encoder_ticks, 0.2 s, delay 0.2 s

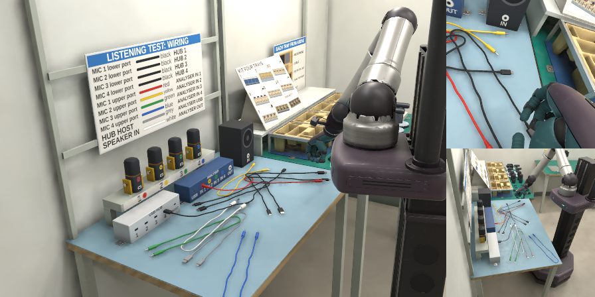R joints 104 60 30 109 19 -1 -59, 231 -405 61, 3 23 -97, 67 -73 -15, 9, tips 17 29 106, 18 62 108, 6 43 74, -10 40 65, -21 39 59. Torso joints 773. Base. Camera 118 1195 729, 27 -90 -35, -96 -27 -4
3232,2735,2393,3284,2265,2035,1374,9,17,29,106,18,62,108,6,43,74,-10,40,65,-21,39,59,773,0,0,2048

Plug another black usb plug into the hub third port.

3249,2792,2424,3158,2104,2276,1211,3,17,32,106,18,62,107,6,43,75,-10,40,67,-21,39,60,773,0,0,2048
